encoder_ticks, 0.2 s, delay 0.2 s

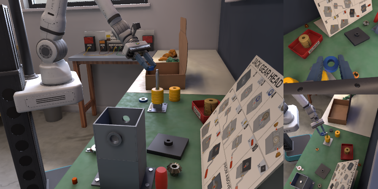R joints 31 13 136 -116 33 -35, 423 -344 205, 29 -75 -60, -93 -36 1, 31. Torso joints 487. Camera 67 -1211 421, 32 88 -34, 93 -36 -4
2397,2198,3600,732,2429,1646,31,487

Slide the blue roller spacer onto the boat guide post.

2349,2207,3565,760,2418,1614,0,487
